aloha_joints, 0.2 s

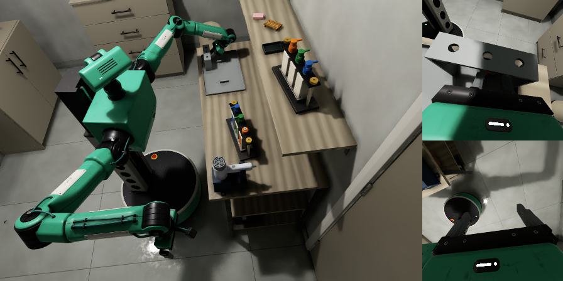R joints 18 117 -7 104 118 -95 10, 402 -563 332, 0 0 -100, 0 -100 0, 110. L joints 101 77 -131 63 -76 114 -4, 336 724 42, -74 -20 -65, -26 97 0, 32. Torso joints 526. Base. Camera 650 -773 1250, -15 55 -82, 99 11 -10
[1.762, 1.343, -2.292, 1.096, -1.324, 1.986, -0.070, 0.29, 0.312, 2.034, -0.128, 1.823, 2.053, -1.653, 0.170, 1.00, 0.526, 0.000, 0.000, 0.000]

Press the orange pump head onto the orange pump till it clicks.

[1.752, 1.364, -2.293, 1.122, -1.327, 1.968, -0.059, 0.29, 0.311, 2.034, -0.128, 1.824, 2.052, -1.653, 0.170, 1.00, 0.526, 0.000, 0.000, 0.000]
